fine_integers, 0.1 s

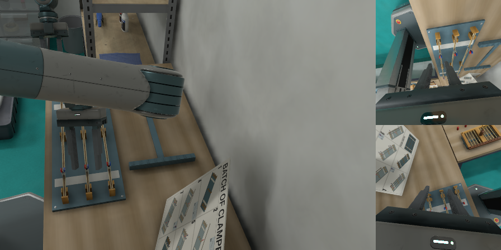R 343 -208 147, -9 -56 -82, -84 48 -24, 60. L 326 285 153, -9 -64 -76, 99 -14 0, 40. Base. Camera 271 -829 917, 38 62 -69, 90 -41 14
34334,-20762,14731,12687,-23794,6766,6017,32631,28535,15281,19547,16954,-7181,4004,0,0,0

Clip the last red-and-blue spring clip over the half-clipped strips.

38167,-25392,15037,9878,-26620,6324,6016,32611,28563,15279,19563,16970,-7170,4004,1,-10,-1
